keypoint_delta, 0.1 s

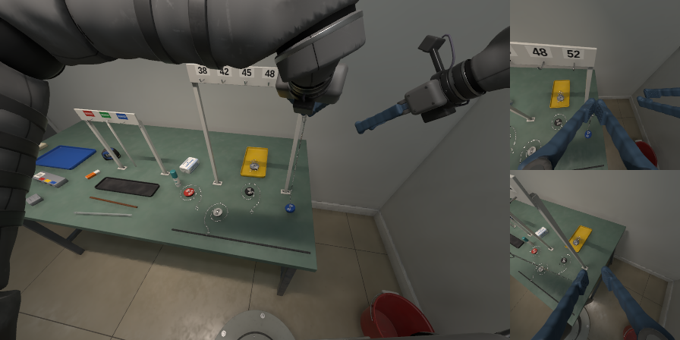R 300 226 412, -30 76 57, 89 0 46, 27. L 127 174 396, 28 63 73, 93 0 -36, 0. Camera 631, 0 69 72, 100 0 0

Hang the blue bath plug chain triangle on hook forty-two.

R490497498500499501500499501 L453477518501496503501496503
